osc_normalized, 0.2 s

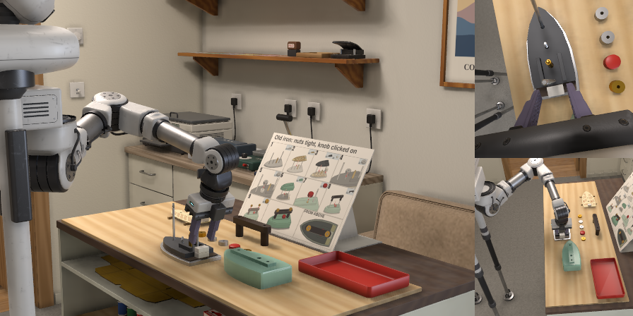R 626 -17 76, -1 38 -93, 100 1 -1, 44. Base. Camera -355 -1483 580, 59 79 -17, 80 -60 0

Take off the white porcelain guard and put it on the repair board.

[0.002, -0.002, -0.009, 0.000, 0.000, 0.000, 0.20, 0.000, 0.000, 0.000]
